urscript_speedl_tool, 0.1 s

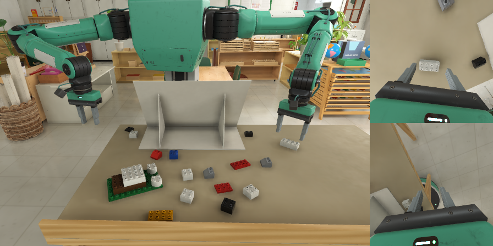R -376 363 752, 0 100 1, -98 0 22, 46. L 399 407 715, -1 100 -1, -70 0 72, 78. Base. Camera 1211, -1 45 89, 100 1 0

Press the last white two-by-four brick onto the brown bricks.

speedl(in_tool([0.000, 0.000, 0.000, 0.00, 0.00, 0.00]), a=5) # right
rq_move(147) # right
speedl(in_tool([-0.019, -0.011, 0.013, -0.01, 0.00, -0.07]), a=5) # left
rq_move(73) # left
set_base([0.000, 0.000, 0.00])
